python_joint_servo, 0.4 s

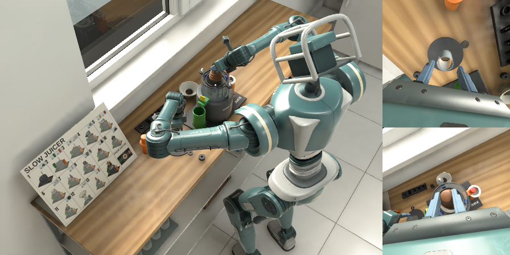R joints 97 8 -87 105 -123 93 90, 474 62 1070, 65 6 -76, 9 -100 1, 27. L joints 91 68 -109 113 -97 73 110, 398 319 874, 0 0 -100, 91 -42 0, 56. Torso joints 402. Base. Camera -565 865 2271, 53 -34 -78, -55 -84 0
right.servo_j([1.696, 0.131, -1.526, 1.824, -2.145, 1.619, 1.575])
right.gripper.move(0.027)
left.servo_j([1.583, 1.187, -1.903, 1.965, -1.692, 1.273, 1.927])
left.gripper.move(0.056)
torso.move(0.402)
base.move(0.000, 0.000, 0.000)

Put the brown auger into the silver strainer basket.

right.servo_j([1.654, 0.130, -1.605, 1.839, -2.205, 1.569, 1.627])
right.gripper.move(0.022)
left.servo_j([1.583, 1.189, -1.902, 1.967, -1.693, 1.274, 1.928])
